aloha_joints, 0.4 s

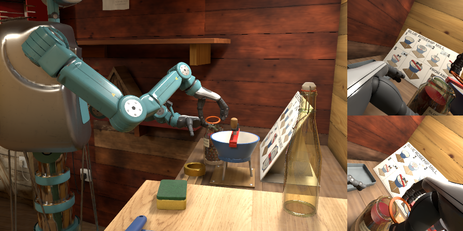R joints 49 9 -40 88 6 -81 44, 610 -85 190, 16 5 -99, 99 -7 16, 57, tips 15 11 124, 21 82 125, 4 84 126. L joints 28 7 -26 71 53 -20 37, 607 16 109, 27 -90 -36, -96 -28 0, 96, tips 15 12 123, 21 -106 124, 4 -106 125. Torso joints 362. Base. Camera 219 -1248 462, 20 96 -21, 98 -20 -1
[0.490, 0.118, -0.457, 1.238, 0.930, -0.349, 0.654, 1.00, 0.015, 0.012, 0.123, 0.021, -0.106, 0.124, 0.004, -0.106, 0.125, 0.863, 0.162, -0.694, 1.539, 0.106, -1.417, 0.772, 0.60, 0.015, 0.011, 0.124, 0.021, 0.082, 0.125, 0.004, 0.084, 0.126, 0.362, 0.000, 0.000, 0.000]

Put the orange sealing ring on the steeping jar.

[0.489, 0.118, -0.456, 1.239, 0.928, -0.350, 0.655, 1.00, 0.015, 0.012, 0.123, 0.021, -0.106, 0.124, 0.004, -0.106, 0.125, 1.002, 0.033, -0.711, 1.226, 0.171, -1.433, 0.719, 0.59, 0.015, 0.011, 0.124, 0.021, 0.081, 0.125, 0.004, 0.084, 0.125, 0.362, 0.000, 0.000, 0.000]
